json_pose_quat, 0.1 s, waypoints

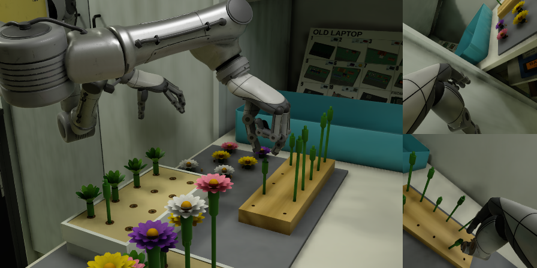R 727 -193 140, 0 0 -100, 97 -24 0, 9, tips 16 33 134, 17 69 136, 7 47 80, -11 43 71. L 396 207 72, 11 37 -92, -95 -24 -21, 104, tips 9 10 133, 25 -112 135, 6 -113 135, -11 -113 131. Base. Camera 769 -1013 459, -19 92 -34, 98 20 -1
{"right": {"position": [0.727, -0.193, 0.140], "rotation": [0.002, -0.788, -0.615, 0.001], "gripper": 0.009, "thumb": [0.016, 0.033, 0.134], "index": [0.017, 0.069, 0.136], "middle": [0.007, 0.047, 0.080], "ring": [-0.011, 0.043, 0.071]}, "left": {"position": [0.396, 0.207, 0.072], "rotation": [0.184, -0.784, 0.589, 0.069], "gripper": 0.104, "thumb": [0.009, 0.010, 0.133], "index": [0.025, -0.112, 0.135], "middle": [0.006, -0.113, 0.135], "ring": [-0.011, -0.113, 0.131]}, "base": [0.000, 0.000, 0.000]}

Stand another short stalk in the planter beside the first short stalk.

{"right": {"position": [0.728, -0.193, 0.139], "rotation": [0.001, -0.788, -0.616, -0.002], "thumb": [0.015, 0.032, 0.134], "index": [0.016, 0.070, 0.136]}, "left": {"rotation": [0.184, -0.780, 0.594, 0.071]}}
